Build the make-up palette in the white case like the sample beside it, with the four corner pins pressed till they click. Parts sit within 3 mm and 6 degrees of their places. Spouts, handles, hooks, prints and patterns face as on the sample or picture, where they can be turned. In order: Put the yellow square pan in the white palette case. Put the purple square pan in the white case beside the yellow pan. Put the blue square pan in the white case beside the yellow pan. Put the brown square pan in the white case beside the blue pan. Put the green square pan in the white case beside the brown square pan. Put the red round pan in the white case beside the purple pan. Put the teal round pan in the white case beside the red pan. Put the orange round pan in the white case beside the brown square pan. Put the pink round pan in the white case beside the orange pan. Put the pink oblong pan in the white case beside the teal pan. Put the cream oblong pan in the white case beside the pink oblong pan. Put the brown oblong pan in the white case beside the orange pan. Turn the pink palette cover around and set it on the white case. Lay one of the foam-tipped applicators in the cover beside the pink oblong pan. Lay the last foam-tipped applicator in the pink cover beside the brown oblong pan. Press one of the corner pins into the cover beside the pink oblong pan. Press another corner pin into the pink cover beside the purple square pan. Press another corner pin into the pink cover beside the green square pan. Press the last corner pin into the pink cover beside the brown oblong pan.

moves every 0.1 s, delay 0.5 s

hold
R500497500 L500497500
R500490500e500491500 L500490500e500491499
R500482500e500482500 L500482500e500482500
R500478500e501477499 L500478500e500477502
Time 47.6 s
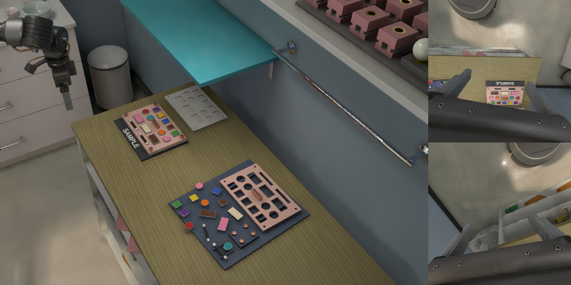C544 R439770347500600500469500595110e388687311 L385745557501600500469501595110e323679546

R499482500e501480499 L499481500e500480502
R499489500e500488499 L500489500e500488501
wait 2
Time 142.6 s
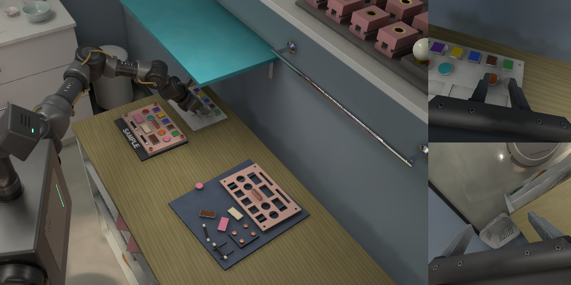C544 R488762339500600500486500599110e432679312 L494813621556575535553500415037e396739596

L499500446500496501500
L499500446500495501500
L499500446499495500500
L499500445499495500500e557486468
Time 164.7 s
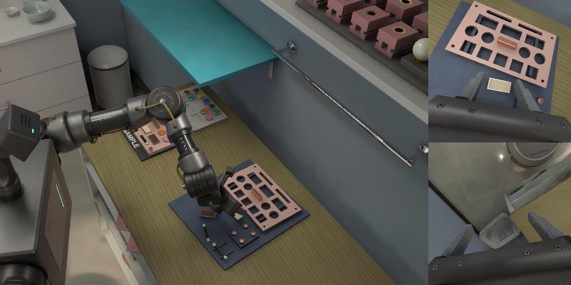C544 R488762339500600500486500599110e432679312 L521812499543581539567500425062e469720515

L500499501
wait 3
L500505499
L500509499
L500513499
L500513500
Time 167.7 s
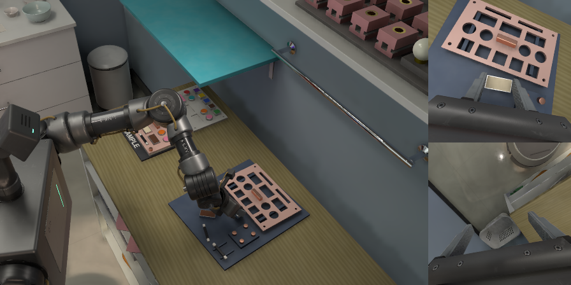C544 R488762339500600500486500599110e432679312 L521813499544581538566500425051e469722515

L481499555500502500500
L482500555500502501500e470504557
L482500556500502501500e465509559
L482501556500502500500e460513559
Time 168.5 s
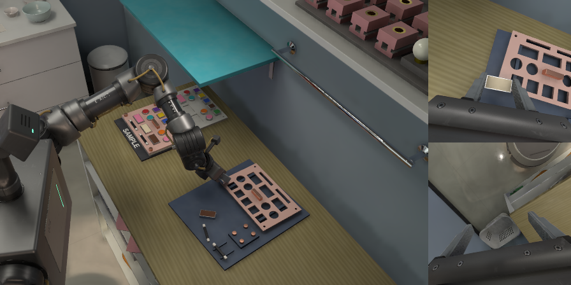C544 R488762339500600500486500599110e432679312 L509811536545582536562500421051e456717550

L481500556500502500500e447515536
L482500555500502499500
L482500555500502499500
L482499555500502500500
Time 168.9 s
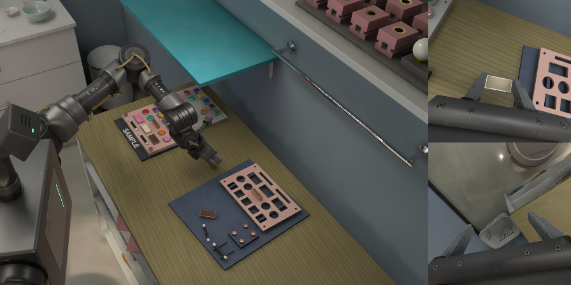C544 R488762339500600500486500599110e432679312 L502811558546582535560500420051e439723572

L482499556500502500500
L482500555500502500500
L482501555500502500500
L482501554500502500500
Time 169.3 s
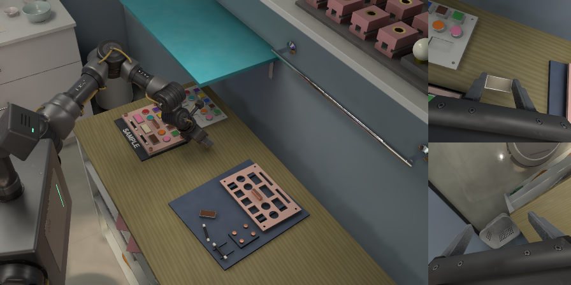C544 R488762339500600500486500599110e432679312 L495811580548581533558500418051e418729588

L482501555501502500500
L483501551501502499500
L485501546500502499500
L488502537500502500500
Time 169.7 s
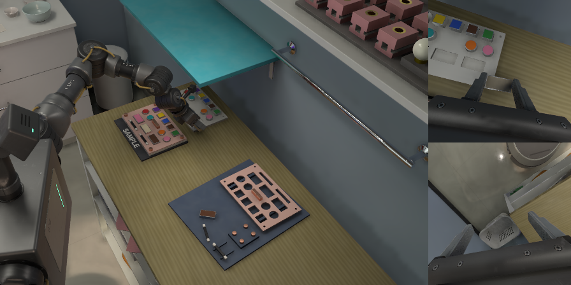C544 R488762339500600500486500599110e432679312 L489811600548582532556500417051e399734595

L492503526
L495504515501501500500
hold
hold
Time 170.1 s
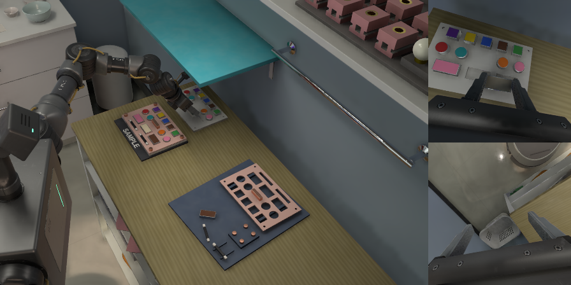C544 R488762339500600500486500599110e432679312 L482812624549581531553500415051e389738597

hold
L500500500
hold
L500501500
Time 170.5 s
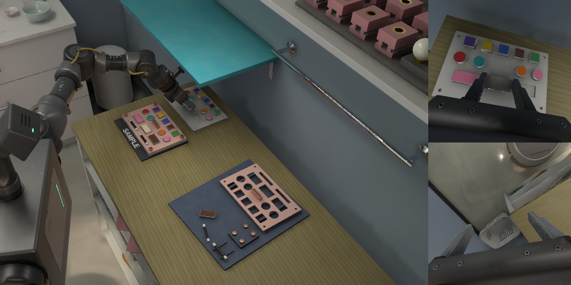C544 R488762339500600500486500599110e432679312 L479813633550581530551500414051e386739597

L500504500
L500507500
L500509500
L500509500
L500508500
L500506499
hold
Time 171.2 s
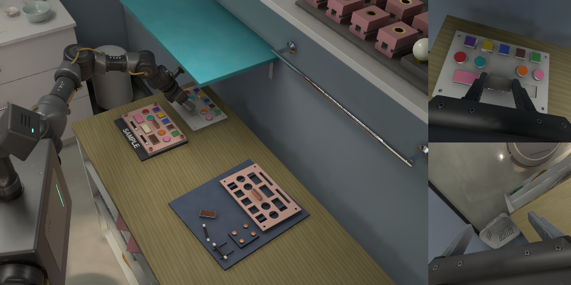C544 R488762339500600500486500599110e432679312 L479813633550581530551500414051e386739597

hold
hold
L500501500500500501510
L500501500500500501507
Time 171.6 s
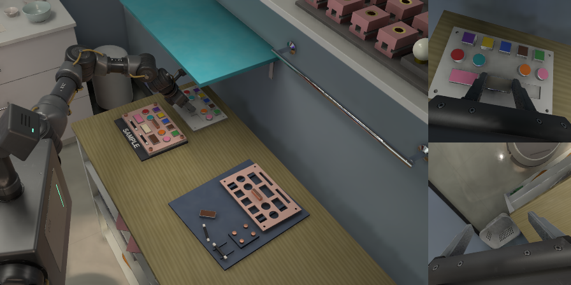C544 R488762339500600500486500599110e432679312 L479817633550581530551500414051e387740597

hold
hold
L500498501
L500492500
L500486498500500499500
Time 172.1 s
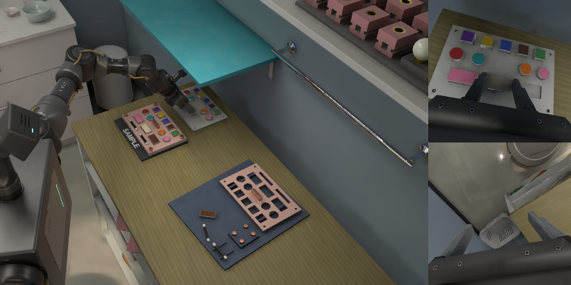C544 R488762339500600500486500599110e432679312 L479818633550581530551500414051e387740597

L501486491500498499500
L502489483500495500504
L505493471500492500500
L507495460500491500500
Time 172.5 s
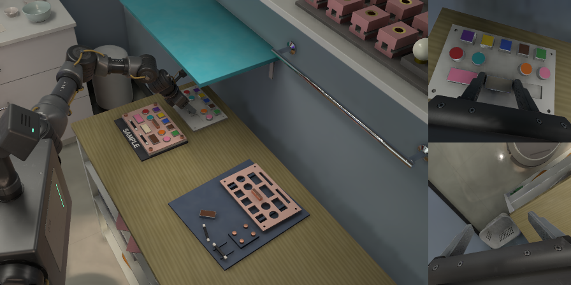C544 R488762339500600500486500599110e432679312 L479818633549582530551501414058e388740597

L507495452500491500500
L508495448500491500500e524488496
L508495446500491500500e532485494
L509495445500491501500e540487491
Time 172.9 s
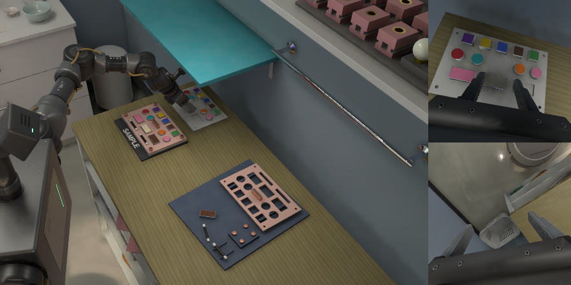C544 R488762339500600500486500599110e432679312 L479813630549581531554500416058e386739597

L508497445499491501500e545489488
L509499444499490500500e552488483
L508500445500490500500e557485477
L508500444500490501500e563482469
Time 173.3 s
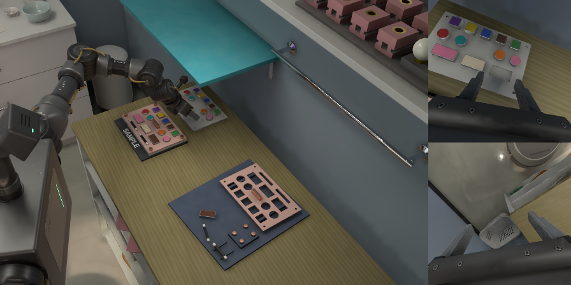C544 R488762339500600500486500599110e432679312 L482811612545581537564500423062e392737596

L509500444500490501500e566473459
L509500444500490500500e566466449
L508499445500490500500e562463440
L508499445500490500500e557468435
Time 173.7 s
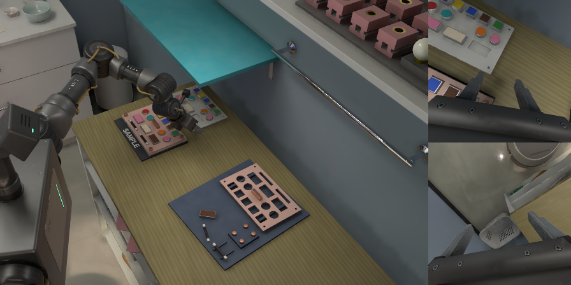C544 R488762339500600500486500599110e432679312 L485810590540581542573500432062e409732592

L508499445500490501500e550474431
L508500445500490501500e542483433
L508500444499490500500e535485431
L508500445499491500500e528491436
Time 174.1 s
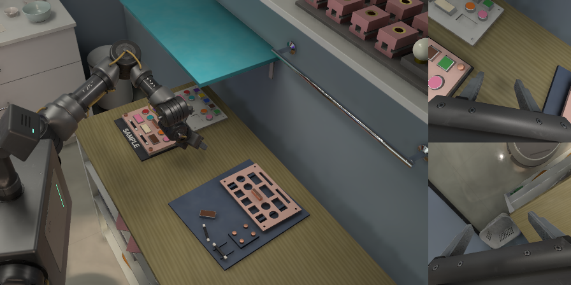C544 R488762339500600500486500599110e431679312 L488810568534581547581500441062e434722576

L508500445500491500500e523493434
L508502444500491500500e519497434
L509502445500491500500e515501437
L508503446500490500500e510501439
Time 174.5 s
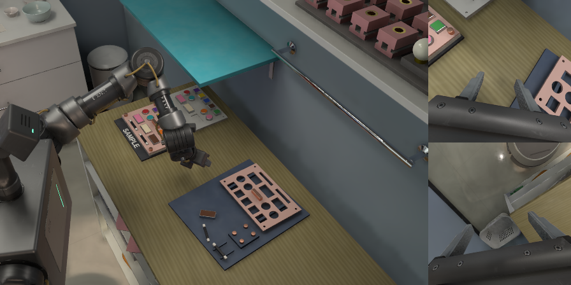C544 R488762339500600500486500599110e432679312 L491810546527581552588500453062e454712549

L507504451499490500500e506504445
L506503459499491500500
L505502470500493500500
L503501480500494500500
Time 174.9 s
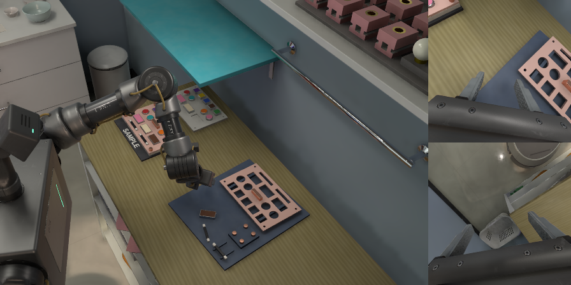C544 R488762339500600500486500599110e431679312 L494810524521581555593500464062e464709523

L501501490
hold
L500500500
hold
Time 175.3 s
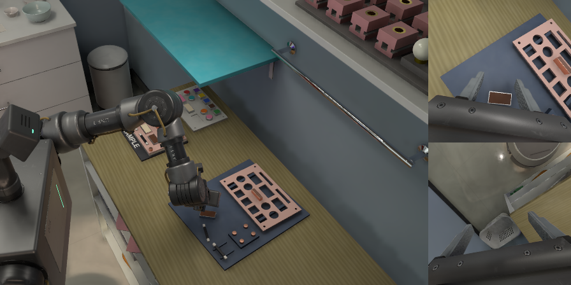C544 R488762339500600500486500599110e432679312 L497812504513581556597500477062e467711501

hold
L500505500
L500509499
L500512499
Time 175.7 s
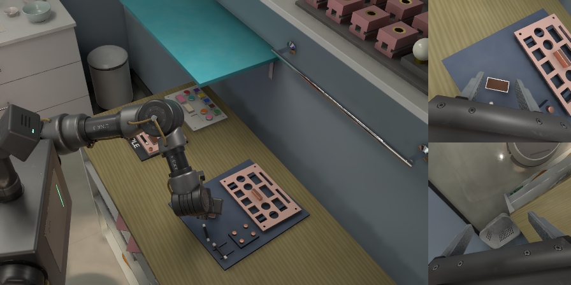C544 R488762339500600500486500599110e431679312 L497812499510581557598500482062e467713496

L500512499
L499511500
L500508500
hold
hold
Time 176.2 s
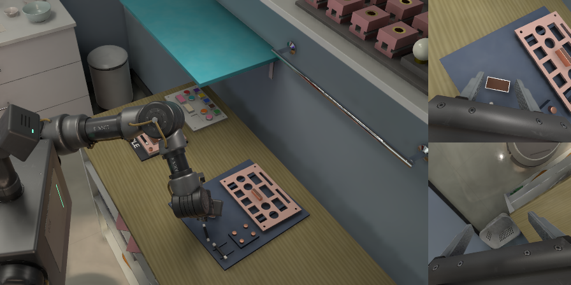C544 R488762339500600500486500599110e431679312 L497814498510581557598500482062e468714495

hold
L499500500500500500494
hold
hold
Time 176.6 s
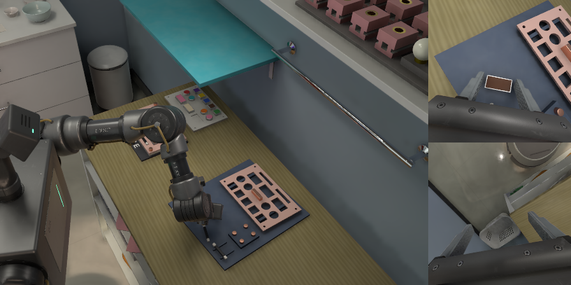C544 R488762339500600500486500599110e431679312 L497818498510581557598500482062e468718495

L500500500500500500494
hold
L500500500500500500494
hold
L500500501500500500494
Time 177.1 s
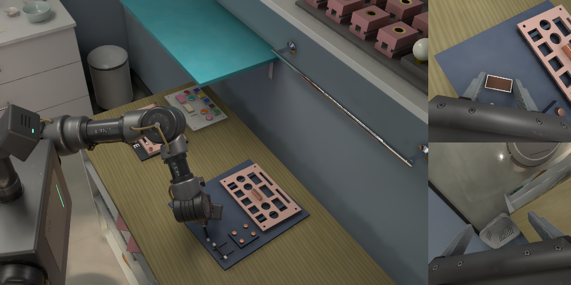C544 R488762339500600500486500599110e431679312 L497818498510581557598500482056e469718495

L500496501
L500490500
L499487505500501500500
L498491514500504500500
L498494526500507500500
L497496538500509500500e495484533
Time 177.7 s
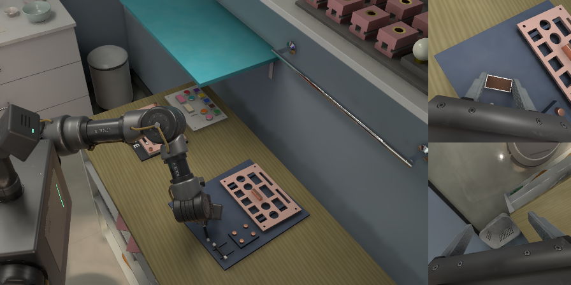C544 R488762339500600500486500599110e432679312 L497818498510581557598500482051e469718495

L496494547500510500500
L494493554500511500500
L494494557500511500500e487490561
L494496559500511500500e483496569
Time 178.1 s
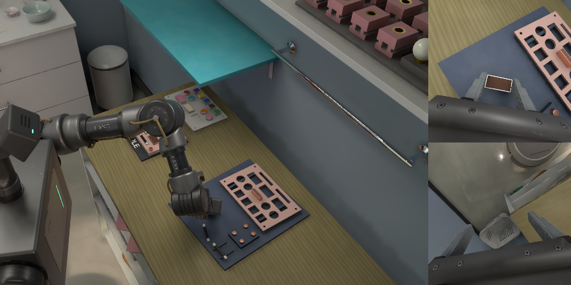C544 R488762339500600500486500599110e432679312 L497814500512581557598500480051e468714497

L494497560500511500500e479500569
L494499559500511500500e473505571
L494500560500511500500e466512575
L494500559500511500500e459518575
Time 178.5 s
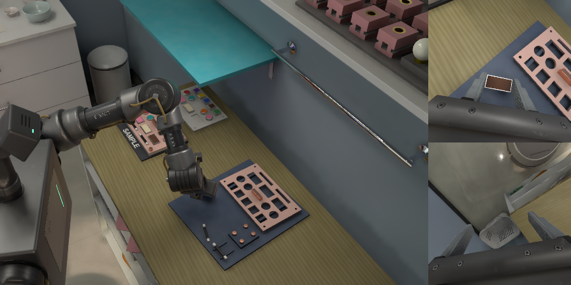C544 R488762339500600500486500599110e432679312 L496812521520581554594500465051e465708513

L494500560500511500500e450523575
L494500559500511500500e442528572
L494500560500511500500e437532565
L494500559501511499500e434534556
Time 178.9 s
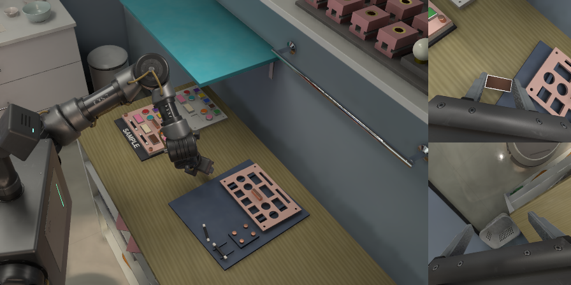C544 R488762339500600500486500599110e432679312 L494811544528582550587500451051e457708540

L494500559501511499500e433537547
L494500560500512500500e435533537
L494500561500512500500
L494501559500512499500
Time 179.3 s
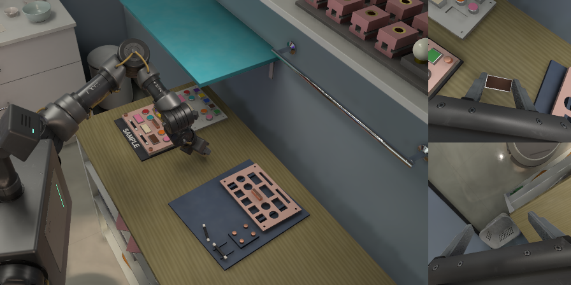C544 R488762339500600500486500599110e431679312 L492811568535582545579500439051e439717570

L495501554500511499500
L496501548500511500500
L498502537500511500500
L499504527501509499500
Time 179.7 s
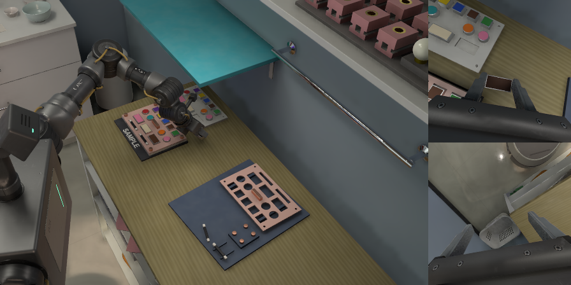C544 R488762339500600500486500599110e431679312 L490811592541582540569500428051e413730590

L499504516501506499500
hold
hold
hold
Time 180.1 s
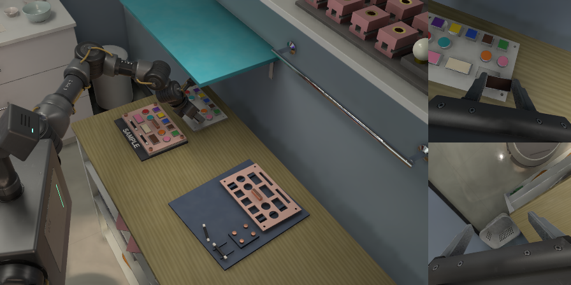C544 R488762339500600500486500599110e432679312 L488812613547582533557500418051e397736595

hold
hold
L500500499
hold
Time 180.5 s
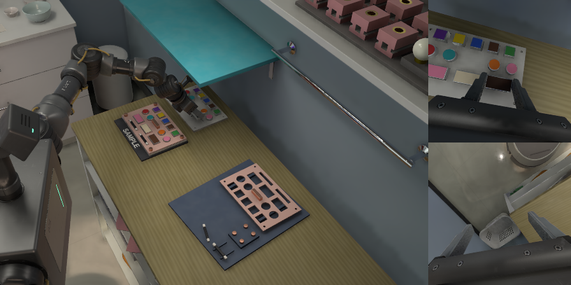C544 R488762339500600500486500599110e431679312 L487813619550581530551500414051e393737596

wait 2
L501503499500501501500
L501507499
L501509500
L500509500
L499508500
